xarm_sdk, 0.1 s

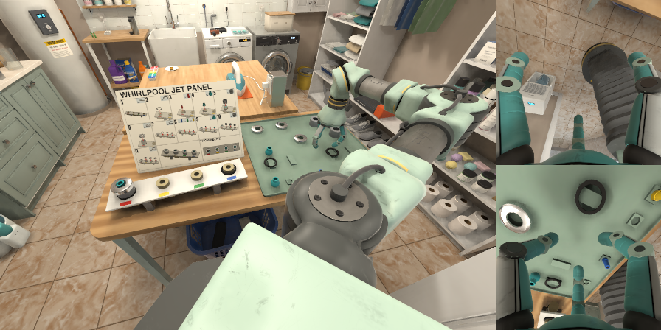R 118 -735 91, 0 1 -100, -60 80 0, 65, tips 0 -41 146, 35 20 146, -35 20 146. L 483 88 262, 0 0 -100, 0 -100 0, 142, tips 0 82 147, 71 -41 147, -71 -41 147. Base. Head -59 45. Camera 65 -73 558, 36 -61 -71, -86 -51 0
right.set_servo_cartesian([117.9, -734.6, 90.6, 179.8, 0.4, -142.9])
right.set_gripper_position(392)
right.move_thumb(0.0, -40.7, 146.4)
right.move_index(35.5, 20.1, 146.4)
right.move_middle(-35.3, 20.4, 146.3)
left.set_servo_cartesian([483.0, 87.7, 261.5, -179.9, 0.1, 0.1])
left.set_gripper_position(850)
left.move_thumb(0.0, 82.0, 146.6)
left.move_index(71.1, -41.0, 146.5)
left.move_middle(-71.1, -41.0, 146.5)
base.move(0.0, 0.0, 0.0)
head.move(-59.2, 45.0)

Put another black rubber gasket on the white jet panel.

right.set_servo_cartesian([81.7, -775.4, 80.8, 180.1, 0.0, -143.0])
right.set_gripper_position(394)
right.move_thumb(0.0, -40.9, 146.5)
right.move_index(35.8, 20.2, 146.4)
right.move_middle(-35.6, 20.6, 146.3)
left.set_servo_cartesian([482.8, 87.7, 261.4, -180.0, 0.1, 0.1])
base.move(-0.1, 0.1, 0.0)
